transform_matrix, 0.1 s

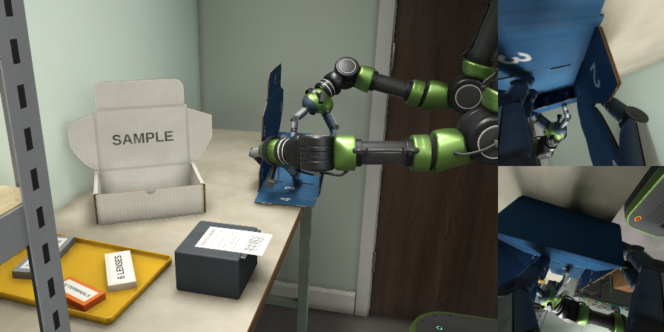R 570 -78 862, 3 54 -84, -92 -32 -24, 95, tips 0 -56 146, 12 59 147, -12 53 147. L 646 127 850, 33 -78 -53, 92 16 35, 82, tips 0 25 146, 12 -75 146, -12 -74 147. Base. Camera 371 1319 1279, 25 -91 -33, -96 -27 0
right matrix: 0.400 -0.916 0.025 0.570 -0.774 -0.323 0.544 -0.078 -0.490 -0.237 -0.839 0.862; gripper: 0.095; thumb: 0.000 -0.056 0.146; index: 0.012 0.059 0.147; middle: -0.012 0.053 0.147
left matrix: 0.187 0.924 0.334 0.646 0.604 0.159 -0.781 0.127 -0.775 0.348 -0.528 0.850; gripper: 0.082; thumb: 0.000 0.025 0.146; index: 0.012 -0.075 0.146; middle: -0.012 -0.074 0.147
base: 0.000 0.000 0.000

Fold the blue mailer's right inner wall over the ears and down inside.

right matrix: 0.454 -0.890 -0.028 0.572 -0.793 -0.419 0.442 -0.084 -0.405 -0.179 -0.897 0.855; gripper: 0.093; index: 0.012 0.055 0.147; middle: -0.012 0.055 0.147
left matrix: 0.211 0.915 0.342 0.642 0.613 0.149 -0.776 0.125 -0.761 0.374 -0.530 0.839; gripper: 0.087; thumb: 0.000 0.021 0.145; index: 0.012 -0.091 0.138
base: 0.000 0.000 -0.001
